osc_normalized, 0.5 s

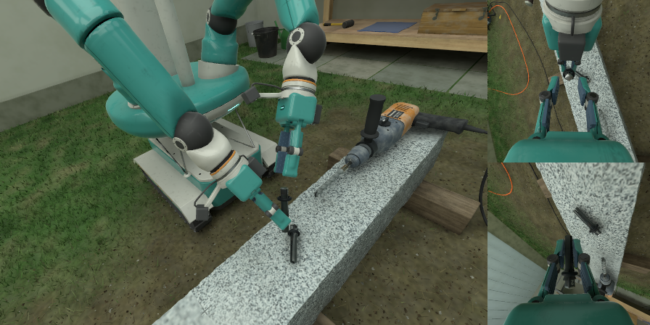R 647 -173 379, 57 27 -78, -81 32 -49, 13. L 621 -119 460, 24 -57 -78, -81 32 -49, 34. Camera 865 -382 762, -65 45 -61, 65 74 -15

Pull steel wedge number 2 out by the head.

[0.000, 0.000, 0.000, 0.000, 0.000, 0.000, 0.99, 0.051, -0.083, -0.155, 0.000, 0.000, 0.000, 0.29]
